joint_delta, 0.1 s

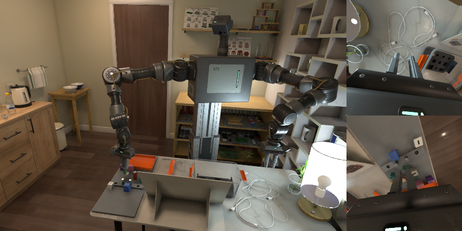R joints 61 86 -117 102 -34 -12 -49, 234 -591 144, 1 -1 -100, -52 -85 0, 13. L joints 87 23 -118 111 -60 -17 -18, 448 158 233, 8 -5 -100, -23 -97 3, 26. Torso joints 924. Base. Camera 1248 -516 838, -92 18 -36, 18 98 3

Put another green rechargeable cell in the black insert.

R511478526592442428574487 B500500500
